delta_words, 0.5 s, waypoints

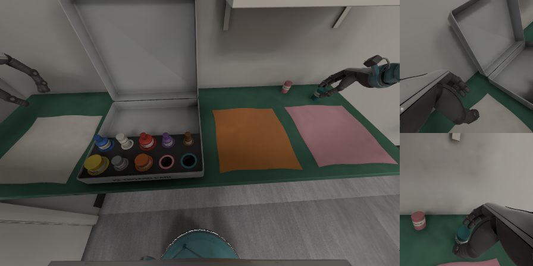R 491 328 450, -41 88 23, 47 0 88, 51, tips 15 14 124, 22 79 126, 4 80 125. L -439 222 287, 21 98 -3, -15 0 -99, 43, tips 15 -18 124, 21 -76 126, 4 -76 126. Base. Camera 374, 0 81 59, 100 0 0

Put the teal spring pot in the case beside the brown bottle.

R right 0 tipaway 0 close 18t500509500i500489500m500491500 L right 0 open 1t500500500i500500500m500500500 B500499500
